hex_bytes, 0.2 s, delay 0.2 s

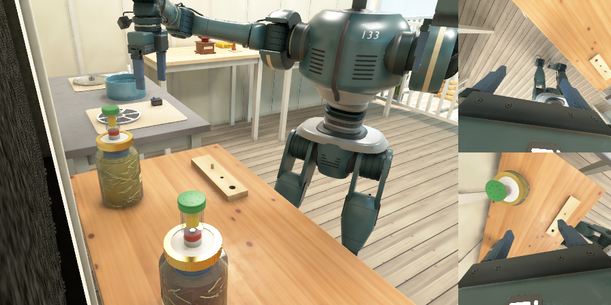R -194 226 848, -1 100 -1, 34 1 94, 90. L 416 131 615, 0 100 0, -85 0 53, 110. Base. Camera 568, 1 45 89, 100 -2 0

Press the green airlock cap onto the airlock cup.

8008008008008008002D0800800800800800800000800800800
